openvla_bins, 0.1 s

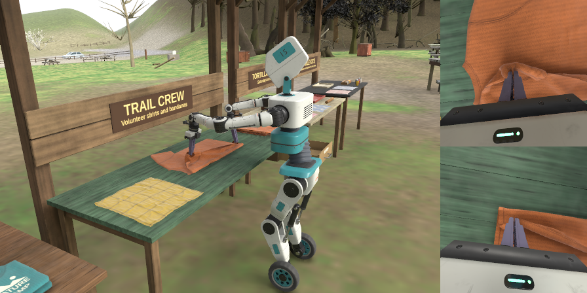R 123 -44 2708, 23 96 18, -52 28 -81, 3. L -198 43 2378, -13 91 40, 52 -28 81, 4. Base. Camera 1654, -2 -95 -31

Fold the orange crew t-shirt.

128 130 129 128 128 128 2 127 135 131 128 128 129 0 128 128 128
